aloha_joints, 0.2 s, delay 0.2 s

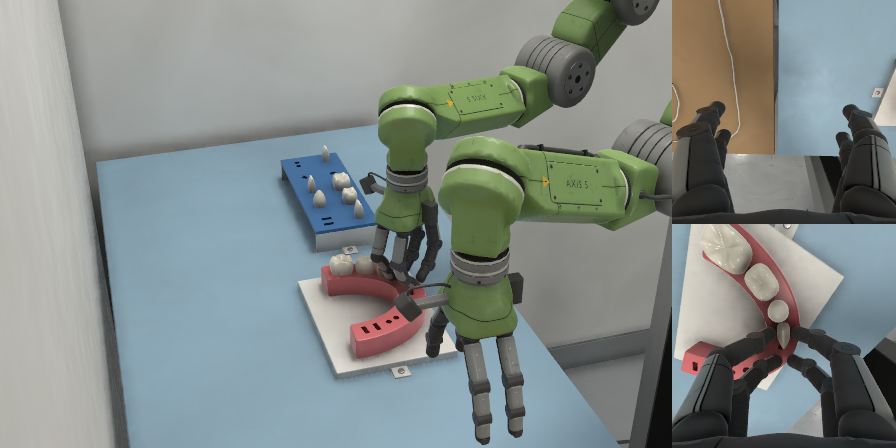R joints -31 -16 57 58 139 122 -49, 421 13 884, -1 2 -100, -79 -61 0, 17, tips 18 -16 147, 18 17 147, -18 11 146, -18 -10 146. L joints 30 -19 72 59 58 -146 127, 426 398 988, 0 0 -100, 14 -99 0, 126, tips 18 74 147, 18 -74 147, -18 -74 147, -18 74 147. Torso joints 806. Base. Camera 666 1193 1677, -10 -86 -51, -99 13 -2
[0.524, -0.333, 1.257, 1.028, 1.020, -2.549, 2.208, 1.00, 0.018, 0.074, 0.147, 0.018, -0.074, 0.147, -0.018, -0.074, 0.147, -0.018, 0.074, 0.147, -0.538, -0.274, 0.991, 1.004, 2.429, 2.131, -0.849, 0.13, 0.018, -0.016, 0.147, 0.018, 0.017, 0.147, -0.018, 0.011, 0.146, -0.018, -0.010, 0.146, 0.806, 0.000, 0.000, 0.000]

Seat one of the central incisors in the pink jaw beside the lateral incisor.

[0.523, -0.334, 1.258, 1.029, 1.020, -2.549, 2.209, 1.00, 0.018, 0.074, 0.147, 0.018, -0.074, 0.147, -0.018, -0.074, 0.147, -0.018, 0.074, 0.147, -0.471, -0.359, 1.137, 1.039, 2.333, 2.287, -0.961, 0.18, 0.018, -0.020, 0.147, 0.018, 0.020, 0.147, -0.018, 0.019, 0.147, -0.018, -0.019, 0.146, 0.806, 0.000, 0.000, 0.000]
